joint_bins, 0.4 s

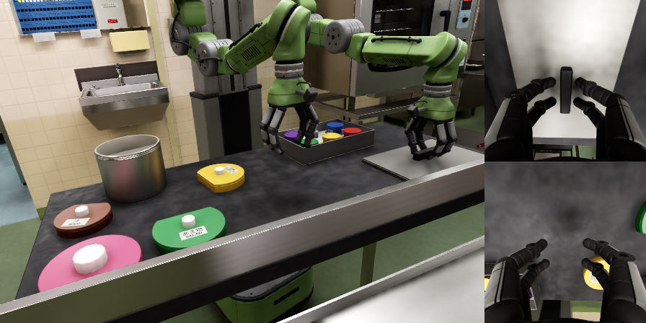R joints 0 -22 81 52 124 143 -138, 481 -197 124, 0 0 -100, -15 -99 0, 54, tips 19 -35 147, 18 35 146, -18 35 147, -18 -35 147. L joints -2 16 54 19 34 -108 26, 604 184 34, 0 0 -100, -98 17 0, 29, tips 19 22 147, 18 -22 146, -18 -22 146, -18 22 147. Torso joints 779. Base. Camera 996 -657 376, -78 49 -39, 56 83 -7

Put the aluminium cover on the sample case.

128 128 128 128 128 128 128 110 128 128 128 128 128 128 128 128 128 128 128 128 128 129 126 128 127 130 127 47 128 123 128 128 131 128 128 131 128 128 123 128 128 128 128 128
